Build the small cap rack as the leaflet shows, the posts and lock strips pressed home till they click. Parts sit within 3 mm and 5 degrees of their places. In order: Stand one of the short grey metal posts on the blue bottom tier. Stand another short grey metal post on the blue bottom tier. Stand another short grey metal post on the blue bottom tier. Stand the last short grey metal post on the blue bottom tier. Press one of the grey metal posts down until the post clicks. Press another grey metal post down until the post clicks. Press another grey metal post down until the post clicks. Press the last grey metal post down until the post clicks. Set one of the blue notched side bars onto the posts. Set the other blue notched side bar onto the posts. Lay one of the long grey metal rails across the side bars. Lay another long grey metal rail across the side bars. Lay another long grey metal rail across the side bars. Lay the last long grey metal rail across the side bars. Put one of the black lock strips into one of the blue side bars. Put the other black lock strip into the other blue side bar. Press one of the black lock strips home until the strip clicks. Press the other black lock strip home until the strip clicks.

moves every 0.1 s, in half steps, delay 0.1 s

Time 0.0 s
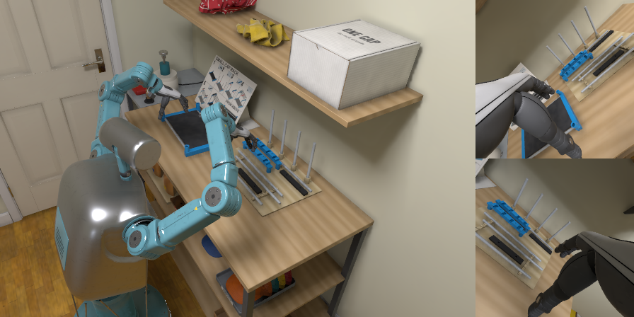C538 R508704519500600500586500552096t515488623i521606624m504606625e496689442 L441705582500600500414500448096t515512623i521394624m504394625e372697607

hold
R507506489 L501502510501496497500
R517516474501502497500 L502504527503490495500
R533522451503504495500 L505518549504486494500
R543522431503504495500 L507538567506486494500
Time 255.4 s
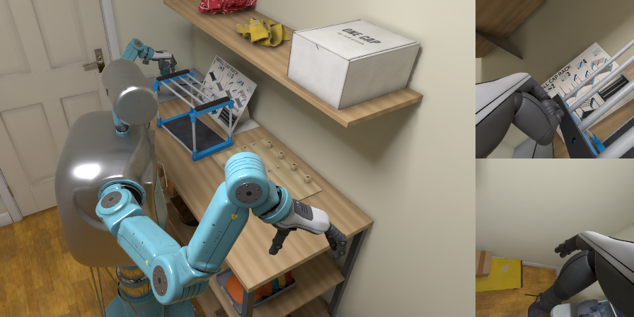C538 R538642362509600500600491499096t515488623i521606624m504606625e478659358 L426707686536593511422536450000t521456580i517453624m506456574e380681602

L499460492i500499500
L506450481500502500500
L520448470
L539450458500502500500i500502500
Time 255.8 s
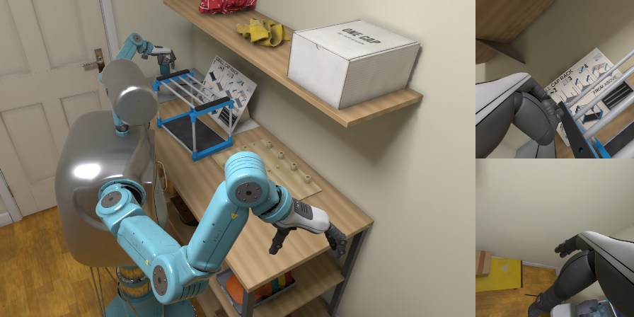C538 R538642362509600500600491499096t515488623i521606624m504606625e478659358 L427697682536593510421536450000t521456580i517452624m506456574e377678600

L552454445
L560460438
L561466436i500499500
L560468434
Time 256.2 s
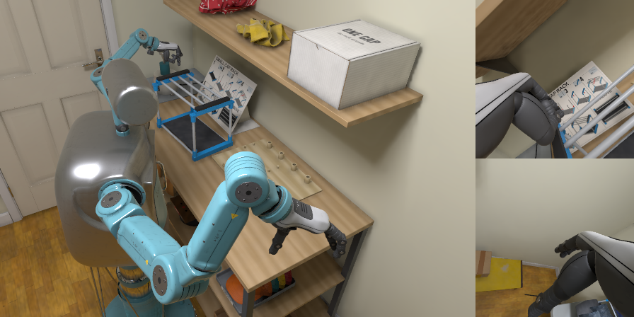C538 R538642362509600500600491499096t515488623i521606624m504606625e478659358 L439688670535593511421536450000t521456580i517454624m506456574e370676596

L554470438
L539476452499498498500i500501500
L525482469i500502500
L511492484i500501500
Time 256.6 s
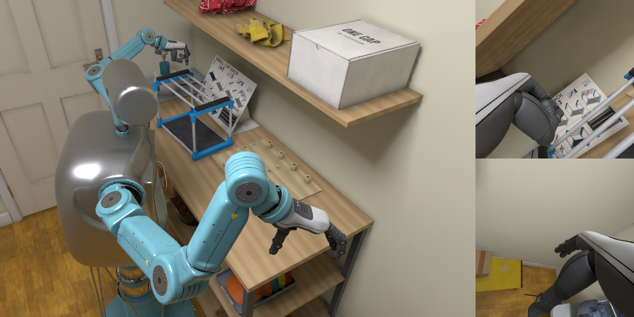C538 R538642362509600500600491499096t515488623i521606624m504606625e478659358 L447683660536593511422536449000t521456580i517453624m506456574e367673594

Li500499500
hold
hold
Lt500500501i499496501
Lt500499510i498484504m499500508
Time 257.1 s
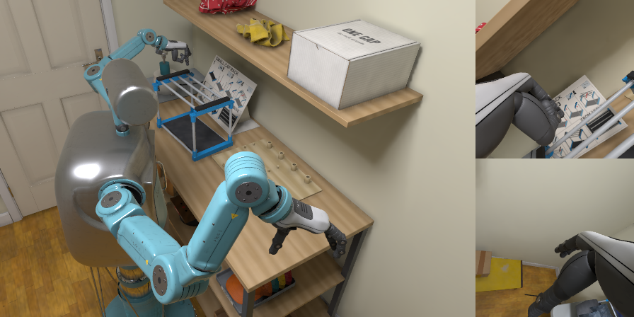C538 R538642362509600500600491499096t515488623i521606624m504606625e478659358 L448682659536593511422536450000t521456580i518454624m506456574e367673594

Lt497512533i498468505m499494527
Lt495539543i501455503m498467546
Lt494555530i503458498m499443540
Lt497542512i504468496m500446523
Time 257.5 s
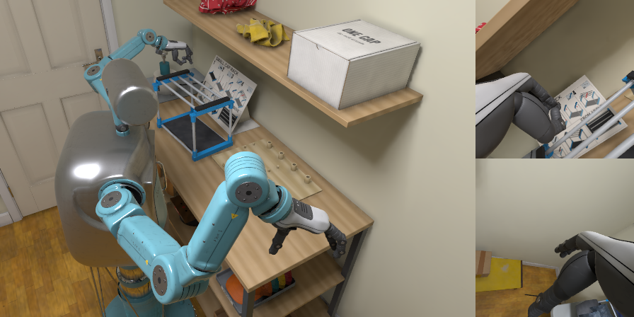C538 R538642362509600500600491499096t515488623i521606624m504606625e478659358 L448683659536593511422536450032t518477620i517419629m506441613e367673594

Lt499523500i503481496m499467505
Lt500509498m499487499
hold
hold
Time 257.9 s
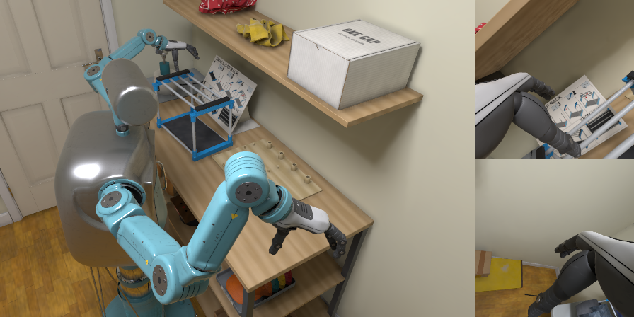C538 R538642362509600500600491499096t515488623i521606624m504606625e478659358 L448683659536593511422536450096t515511623i521395624m504395625e367673594

Lm500499500
hold
hold
hold
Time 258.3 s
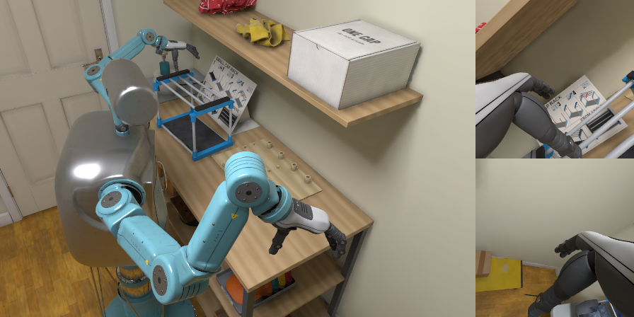C538 R538642362509600500600491499096t515488623i521606624m504606625e478659358 L448683659536593511422536450096t515512623i521394624m504394625e367673594

hold
hold
hold
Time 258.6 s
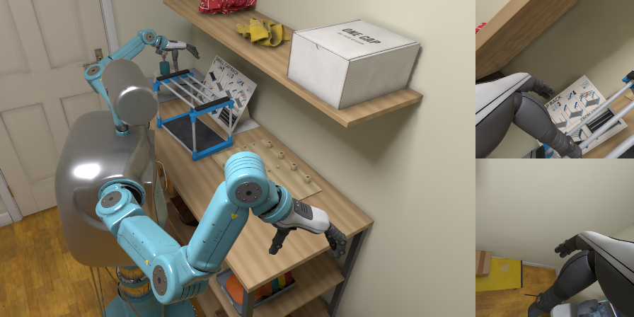C538 R538642362509600500600491499096t515488623i521606624m504606625e478659358 L448683659536593511422536450096t515512623i521394624m504394625e367673594

hold
hold
hold
hold
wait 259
done
